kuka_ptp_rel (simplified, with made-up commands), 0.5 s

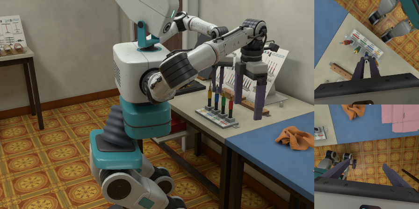R joints 13 118 12 111 126 -102 25, 306 -405 243, 0 0 -100, 0 -100 0, 128. L joints 116 23 -100 103 -66 86 -42, 400 59 134, 0 0 -100, -88 48 1, 18. Torso joints 194. Base. Camera -241 -1393 718, 22 90 -39, 97 -24 -2

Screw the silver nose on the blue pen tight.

R: PTP_REL {A1 0.04, A2 0.01, A3 0.01, A4 -0.03, A5 0.02, A6 -0.05, A7 -0.02}
L: PTP_REL {A1 -5.44, A2 0.87, A3 6.36, A4 0.44, A5 -4.24, A6 4.44, A7 -54.13}
L: GRIP(0.0)
